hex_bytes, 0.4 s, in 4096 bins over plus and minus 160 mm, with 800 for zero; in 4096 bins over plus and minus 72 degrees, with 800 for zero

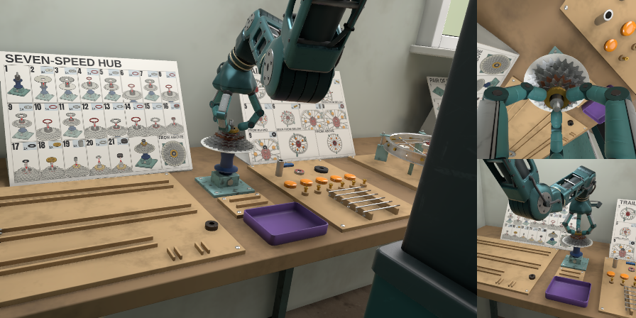R 6 233 900, 0 100 0, 66 0 -76, 34, tips 0 -26 136, 22 13 135, -21 12 135. Base. Camera 367, 4 32 95, 99 -11 0

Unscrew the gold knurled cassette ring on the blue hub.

8037FB7FC7FB8022BDDE980081B7F47D77E57EA8277E67E9800800800
